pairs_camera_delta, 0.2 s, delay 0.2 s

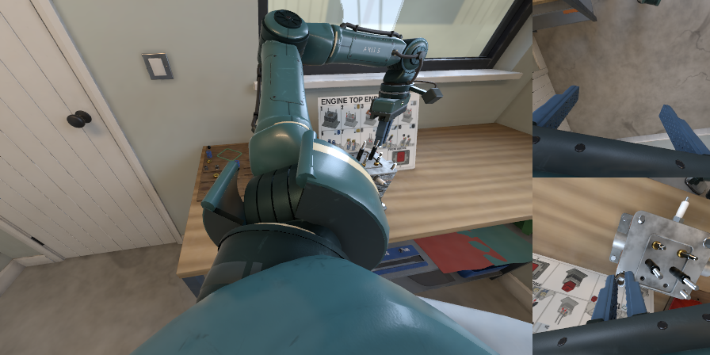R 339 -111 527, 9 82 57, -77 42 -48, 12. L -459 200 119, 0 77 64, -22 63 -75, 110. Base. Head -77 40. Camera 454, 0 -77 -64

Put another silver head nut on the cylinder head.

R: position x=-3 y=+5 z=+6 rotation rx=+0.0 ry=-0.3 rz=+0.4 grip=-12 | L: position x=+0 y=+0 z=+0 | base forward=+0 left=+0 turn_left=+0.0 | head pan=+0.2 tilt=+0.0
